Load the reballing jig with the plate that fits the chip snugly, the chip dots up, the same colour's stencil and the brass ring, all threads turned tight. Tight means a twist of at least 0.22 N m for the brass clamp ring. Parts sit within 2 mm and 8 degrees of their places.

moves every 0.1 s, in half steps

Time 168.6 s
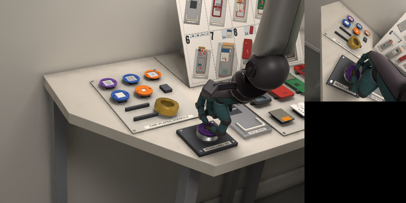C531 R547643462500600500456500590010t517529607i518564607m506544565r490542558l478541553e569505446

R503492498502498503500m500500506r500499504l500499503
R503480498507494507500m500500506r500500502
R506470499513490513500i499501500m500500504r500500502l500500502
R508466497519482519500m500500503r500500502l500500502
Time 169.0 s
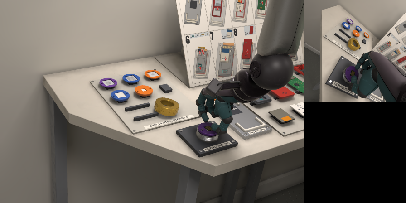C531 R547641462497600503453496588010t517529606i518564608m506544572r490541562l478540556e570504447

R507466496526478524500r500500502
R506468494529474524500m500500501r500500502l501500502
R505468492530474526500r500500502
R505470492532474525500
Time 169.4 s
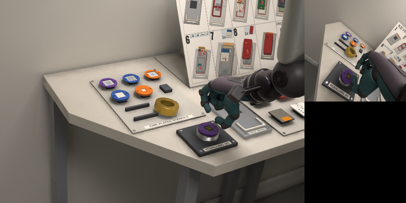C531 R547635462483597517444476579010t517529606i517565608m506544574r490541564l478540558e571507451

R506474494527478521500r500499501l500499501
Rr500499501
R503492498507494507500
hold
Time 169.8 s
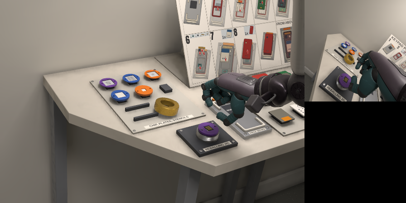C531 R547632461473593526439462570010t517529606i517565608m506544574r490540566l478539559e570512454

R502498499501500502500
hold
hold
R501512502491508494500
R499522506482516486500
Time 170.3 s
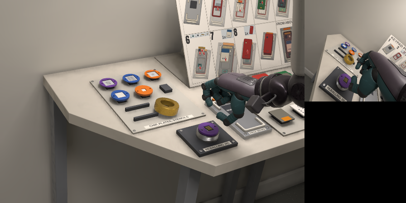C531 R547632461473593526440463570010t517529606i517565608m506544574r490540566l478539559e570512454

R495530508476524480500
R495532508474526476500
R495534503474526476500
R495532503475526478500
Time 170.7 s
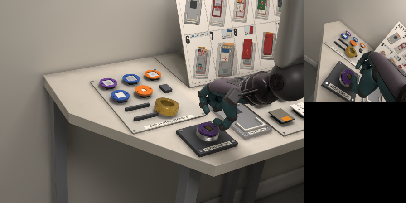C531 R547638463487598515447480582010t517529606i517565608m506544574r490540566l478539559e570507451

R497526499482518483500
R500520500489512490500
R500514500
R503512501
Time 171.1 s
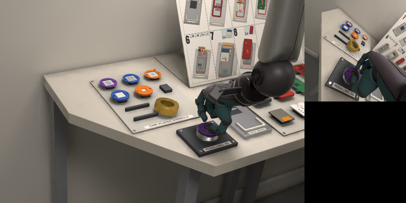C531 R546642462496600508453491588010t517529606i517565608m506544574r490540566l478539559e568507448

hold
R503502501
R501500502
R499500503t500499500
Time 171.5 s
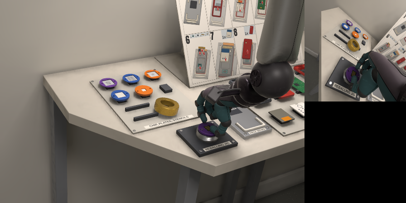C531 R546643462496600508454492588010t517530606i517565608m506544574r490540566l478539559e568508449

R500500504
R500498504
R501488502503500505500
R503474498508500509500t500500501
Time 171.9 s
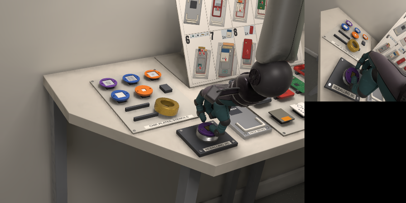C531 R546643463496600508454491588011t517529606i517565608m506544574r490540566l478539559e568507449

R508462495516498518500
R511454491522498528500
R513452487527498535500
R514456484527500535500
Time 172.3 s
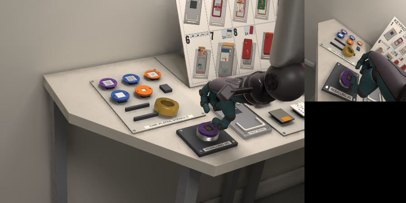C531 R547636463483597519455475586011t517529607i517565608m506544574r490540566l478539559e569508450

R510468486519500526500
hold
R503492498504500507500
hold
